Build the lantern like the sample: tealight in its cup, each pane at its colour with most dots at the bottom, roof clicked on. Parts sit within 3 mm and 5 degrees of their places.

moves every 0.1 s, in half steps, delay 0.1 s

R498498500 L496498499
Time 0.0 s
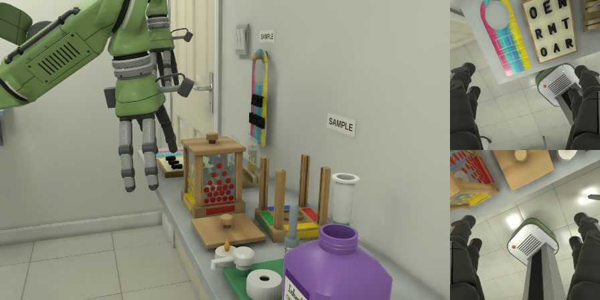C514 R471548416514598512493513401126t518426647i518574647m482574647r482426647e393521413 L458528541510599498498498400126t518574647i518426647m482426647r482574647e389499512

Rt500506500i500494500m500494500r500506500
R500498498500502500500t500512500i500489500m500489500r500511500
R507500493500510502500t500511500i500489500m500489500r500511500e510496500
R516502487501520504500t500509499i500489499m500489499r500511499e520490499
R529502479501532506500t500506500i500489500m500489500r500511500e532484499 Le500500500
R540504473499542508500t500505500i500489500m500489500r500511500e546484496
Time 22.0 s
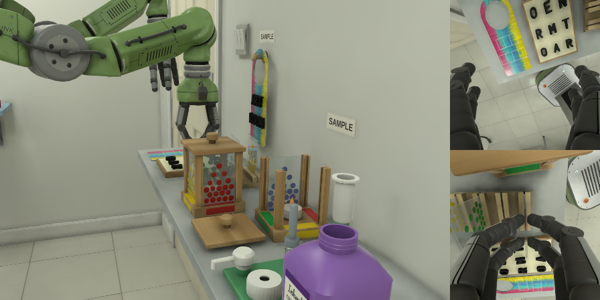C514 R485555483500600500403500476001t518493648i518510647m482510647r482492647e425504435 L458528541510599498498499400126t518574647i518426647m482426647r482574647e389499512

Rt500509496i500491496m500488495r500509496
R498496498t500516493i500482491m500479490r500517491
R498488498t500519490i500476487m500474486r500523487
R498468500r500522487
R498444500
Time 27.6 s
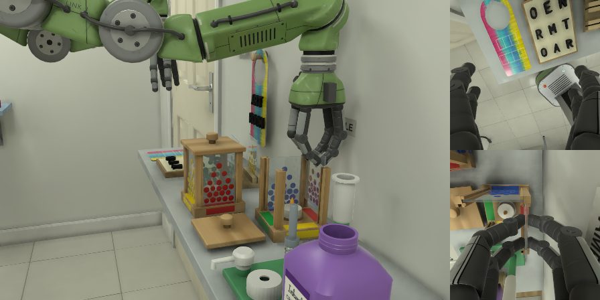C514 R542550430503600501596497527000t518496647i518509646m482507647r482494646e463495420 L458528541510599498498499400126t518574647i518426647m482426647r482574647e389500512

R496516501t500504498i500493497m500493497r500506497
Rt500499500i500501500m500501500r500499500
R496498501t500499500i500501500r500499500
Rt500499500i500502500m500502500r500499500
Rt500498500i500502500m500502500r500498500
Rt500493500i500505500m500505500r500494500
Rt500492500i500506500m500505500r500494500
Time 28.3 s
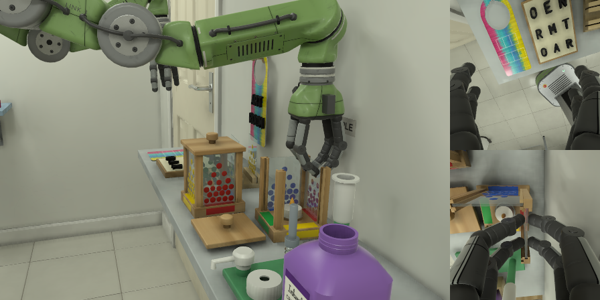C514 R542553430504600501596496527003t518493647i518511646m482510647r482492646e463497420 L458528541510599498498499400126t518574647i518426647m482426647r482574647e389500512

Rt500494499i500504500m500503499
R496492499i500501500
R496482499i500498500
R494464499
R487454506
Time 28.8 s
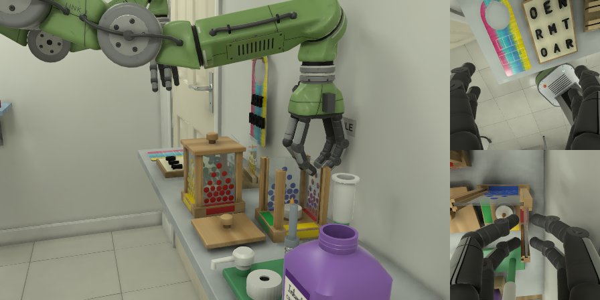C514 R542552430504600501596496527014t518485646i518516646m482514646r482486646e463496420 L458528541510599498498499400126t518574647i518426647m482426647r482574647e389500512

R477452522
R463462547t500498500i500503500m500503500r500497500
R450478575500502502500i500503500
R444492601
R446498615498502502500
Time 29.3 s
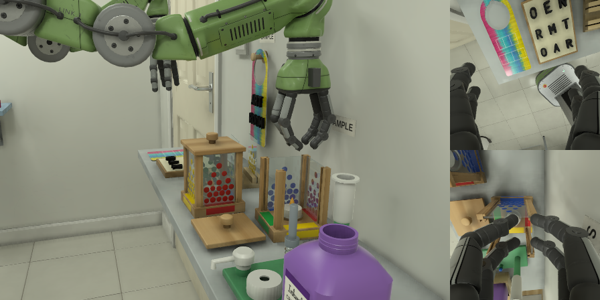C514 R535542439504600501596496526016t518484646i518516646m482516646r482484646e458497424 L458528541510599498498499400126t518574647i518426647m482426647r482574647e389500512

R449500618499502504500
R451500620
R456500621
R458500623500500502500
R464504612500502502500
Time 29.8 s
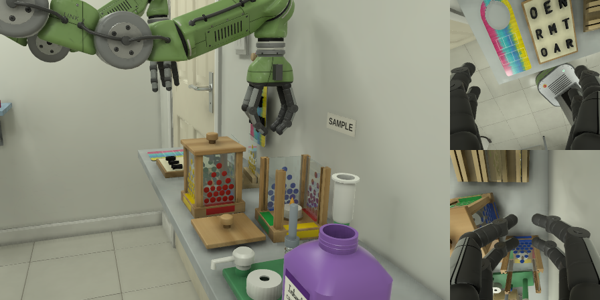C514 R522543473502600500597498525018t518483646i518517646m482517646r482483646e453497442 L458528541510599498498499400126t518574647i518426647m482426647r482574647e389500512

R471512592500502502500
R478516565
R488512535
R494506511
R496502501
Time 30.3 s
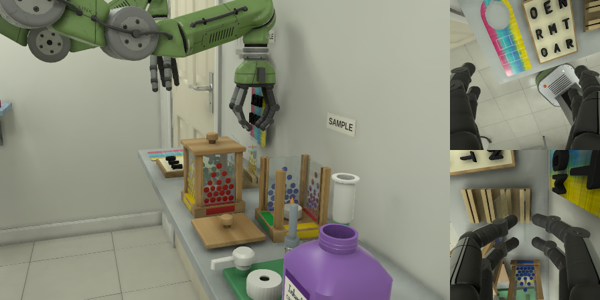C514 R517546491500600499597500524018t518483646i518517646m482517646r482483646e453495449 L458528541510599498498498400126t518574647i518426647m482426647r482574647e389500512

hold
hold
hold
R496502499
R495506497500502500500
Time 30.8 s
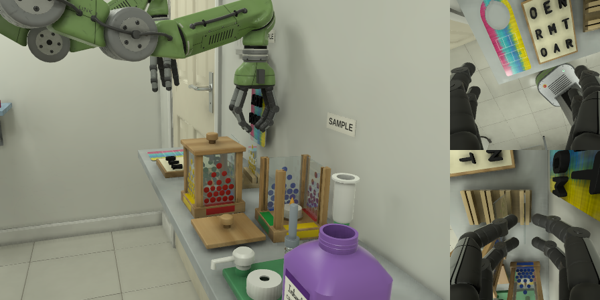C514 R517547492500600500597500524018t518483646i518517646m482517646r482483646e453496449 L458528541510599498498499400126t518574647i518426647m482426647r482574647e389500512

R497518494500504500500
R497528494500504500500
R495532495
R495528497500502500500t500502500i500497500m500498500r500502500
R496518499t500504500i500495500m500496500r500505500
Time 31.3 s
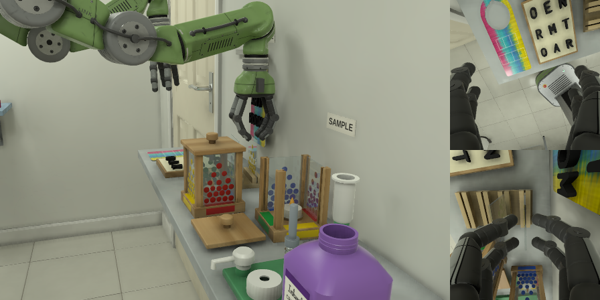C514 R517552491500600500598500522018t518483646i518517646m482517646r482483646e452498449 L458528541510599498498499400126t518574647i518426647m482426647r482574647e389500512

R498508500
Rt500504500i500495500m500496500r500505500
R496498499t500504500i500495500m500496500r500505500
Rt500504500i500495500m500496500r500505500
Rt500504500i500495500m500496500r500505500
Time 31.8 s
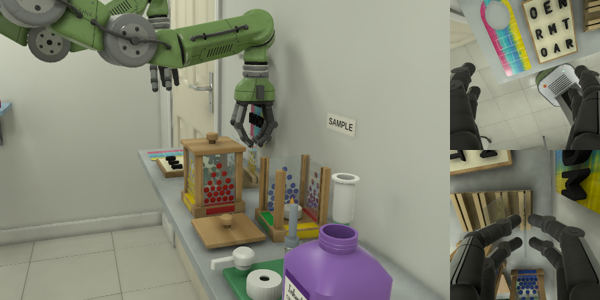C514 R517555491500600500598500522006t518489646i518511647m482512646r482489647e452498449 L458528541510599498498499400126t518574647i518426647m482426647r482574647e389500512

Rt500504500i500495500m500496500r500505500
Rt500504501i500499500m500496501r500505500
Rt500499500i500498499m500500501r500502499
R496494499t500506497i500488495m500491496r500510495
R496490499t500512493i500479489m500482490r500519490
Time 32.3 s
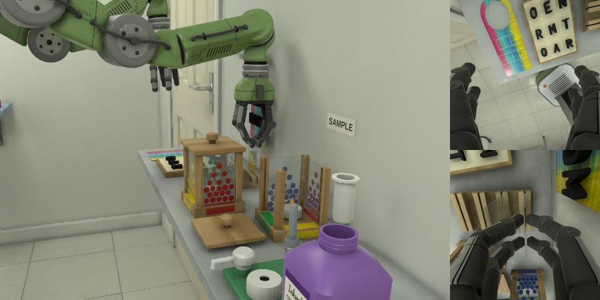C514 R517555491500600500598500522001t518492647i518509648m482509648r482493648e452498449 L458528541510599498498499400126t518574647i518426647m482426647r482574647e389500512

R496468499t500517491i500474485m500476486r500525486
R494444499m500478487
R491414497t500515492i500476486e505464505 Le500498502
R489394496
R490384490500496500500
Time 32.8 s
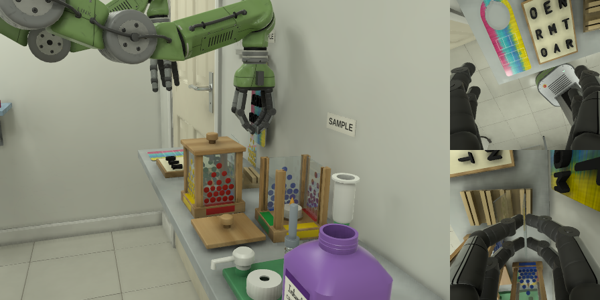C514 R517545490500600500598500522000t518493646i518506646m482507646r482494646e452496449 L458528541510599498498498400126t518574647i518426647m482426647r482574647e389500512

R494392479500488500500
R506420450498470500500e507438481 Le500500502
R515450422498452502500e506450462
R523476397498436502500e505468448 Le500498502
R529490384498428500500e507482444
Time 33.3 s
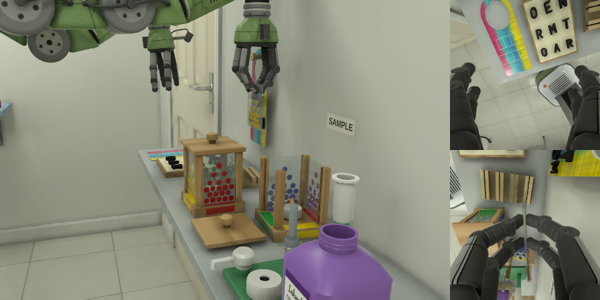C514 R518522481500600500591500541000t518493646i518506646m482507646r482494646e453483444 L458528541510599498498498400126t518574647i518426647m482426647r482574647e389500512

R532498377498424500500e508484442
R532498377500424500500e511478443 Le500496502
R530500379500422500500
R531498381498422500500
R531496381498422500500
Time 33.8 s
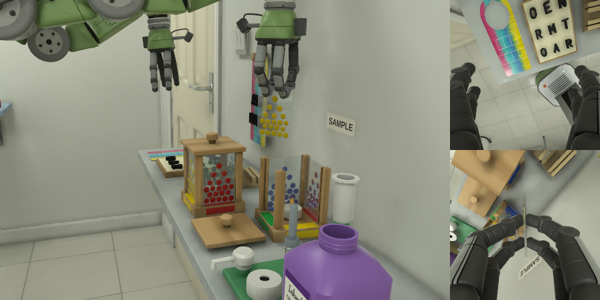C514 R527521450500600501546499589000t518493646i518506646m482507646r482494646e454478429 L458528541510599498498498400126t518574647i518426647m482426647r482574647e389499512

R531496381498424498500
R526496392500432498500e521488456
R521498411500442500500e524498463
R512496441498462500500
R505496471498480498500
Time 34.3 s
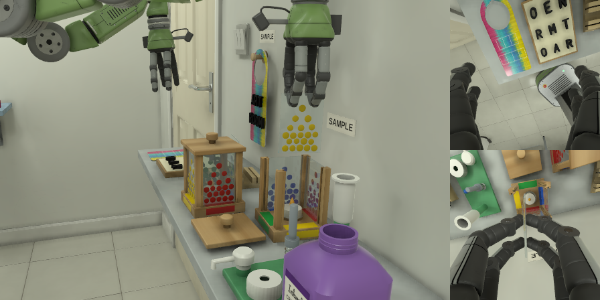C514 R535521421500600501484499599000t518493646i518506646m482507646r482494646e459474416 L458528541510599498498499400126t518574647i518426647m482426647r482574647e389500512

R499498492
hold
hold
hold
R496502499
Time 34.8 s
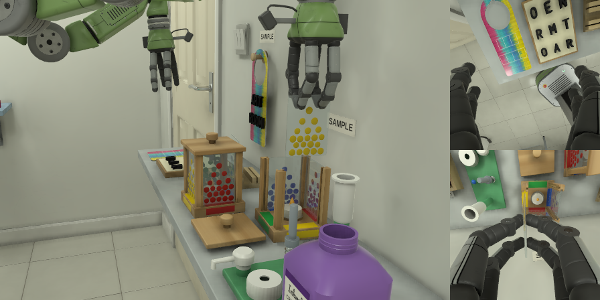C514 R536521417500600500476500597000t518493646i518506646m482507646r482494646e459473414 L458528541510599498498498400126t518574647i518426647m482426647r482574647e389500512

R494508499
R492516499498502500500
R492522501
R494522501
R496518501
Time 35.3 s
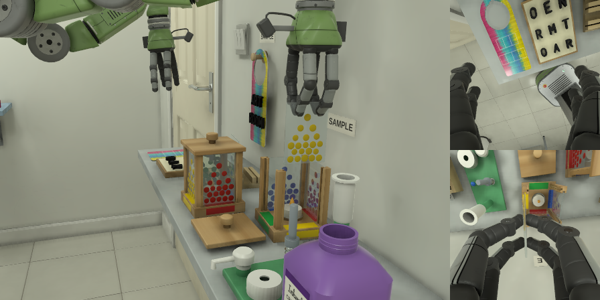C514 R535525417500600499477501597000t518493646i518506646m482507646r482494646e459476415 L458528541510599498498499400126t518574647i518426647m482426647r482574647e389500512

R496512501
R496508499
R496502499500500498500
hold
Ri500477488
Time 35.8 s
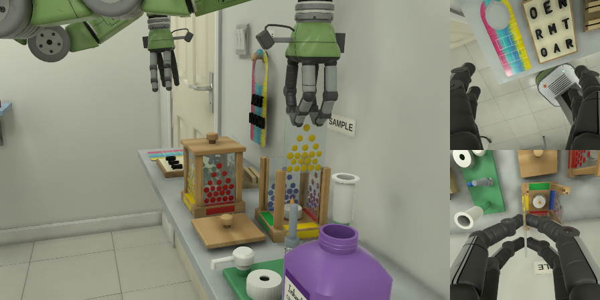C514 R535529417500600499477501597000t518493646i518506646m482507646r482494646e458478415 L458528541510599498498499400126t518574647i518426647m482426647r482574647e389500512

hold
hold
R498502500
R498510500
R496530501
R494550501
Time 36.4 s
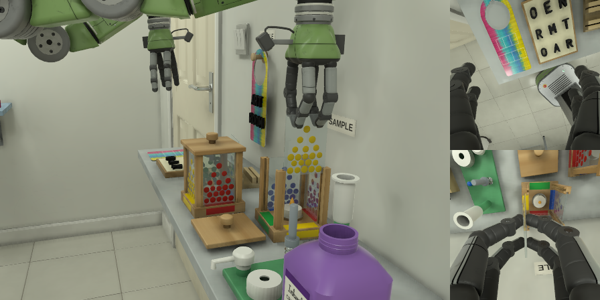C514 R535529417500600499477501597000t518493646i518507646m482507646r482494646e458479415 L458528541510599498498499400126t518574647i518426647m482426647r482574647e389500512

R496564499
R496568499
R496564499
R496558501
R496544501
